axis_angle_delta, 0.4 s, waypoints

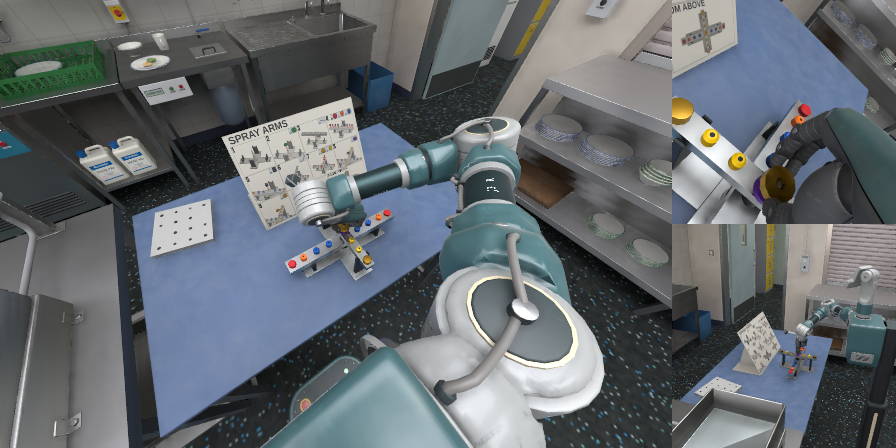R 402 -273 127, 3 -1 -100, 13 -99 1, 25, tips 14 26 124, 24 65 125, 6 66 125, -10 43 56, -22 42 51. Base. Head -35 54. Camera 112 -46 648, 48 -33 -81, -57 -82 0

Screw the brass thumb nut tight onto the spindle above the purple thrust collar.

position: 0.0 0.0 0.0; rotation: -0.01 0.01 -1.00 51.5; gripper: 1.1; thumb: 0.2 1.6 -0.4; index: -0.1 -0.7 -0.2; middle: 0.1 -0.8 -0.3; ring: 0.0 0.0 0.0; little: 0.1 -0.1 0.1
base: 0.0 0.0 0.0
